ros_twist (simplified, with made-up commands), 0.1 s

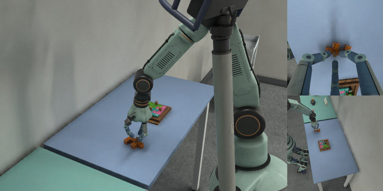R 304 213 855, 8 5 -100, 97 -24 7, 25, tips 0 -21 146, 17 10 146, -18 10 146. Base. Camera -441 904 1608, 63 -61 -49, -70 -72 0

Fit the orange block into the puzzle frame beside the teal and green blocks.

twist: {linear: {x: 0.003, y: -0.006, z: -0.036}, angular: {x: -0.02, y: 0.14, z: -0.01}}
gripper: {position: 0.017}
thumb: {thumb_x: 0.000, thumb_y: 0.000, thumb_z: 0.000}
index: {index_x: 0.000, index_y: 0.000, index_z: 0.000}
middle: {middle_x: 0.000, middle_y: 0.000, middle_z: 0.000}
cmd_vel: {linear: {x: 0.000, y: 0.000}, angular: {z: 0.00}}
